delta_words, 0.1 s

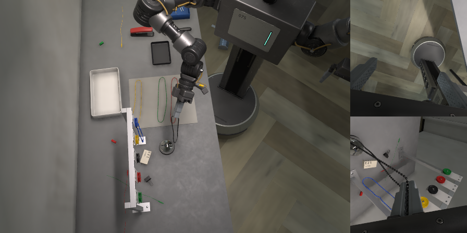R 7 1061 413, -30 58 -76, 32 -69 -66, 3. L 590 863 444, 0 100 0, -85 0 52, 110. Base. Camera 1412, 0 93 36, 100 0 0

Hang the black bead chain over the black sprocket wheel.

R left 12 up 8 near 22 tipnear 7 cw 9 tipright 2 close 3 L right 0
